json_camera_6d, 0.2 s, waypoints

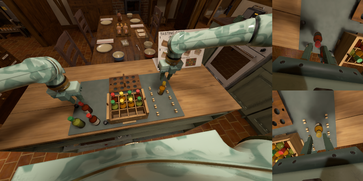R 173 -74 544, 0 57 82, 99 -13 10, 34. L -301 52 467, 0 58 82, 99 -13 9, 34. Base. Camera 572, 0 -58 -82
{"right": {"position": [0.173, -0.074, 0.544], "rotation": [-0.165, -0.810, 0.563, 0.986, -0.133, 0.097], "gripper": 0.034}, "left": {"position": [-0.301, 0.052, 0.467], "rotation": [-0.161, -0.806, 0.570, 0.987, -0.130, 0.095], "gripper": 0.034}, "base": [0.000, 0.000, 0.000]}

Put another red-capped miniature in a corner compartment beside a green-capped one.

{"right": {"position": [0.173, -0.074, 0.544], "rotation": [-0.165, -0.810, 0.563, 0.986, -0.133, 0.097], "gripper": 0.034}, "left": {"position": [-0.300, 0.063, 0.482], "rotation": [-0.161, -0.805, 0.572, 0.987, -0.130, 0.095], "gripper": 0.034}, "base": [0.000, 0.000, 0.000]}
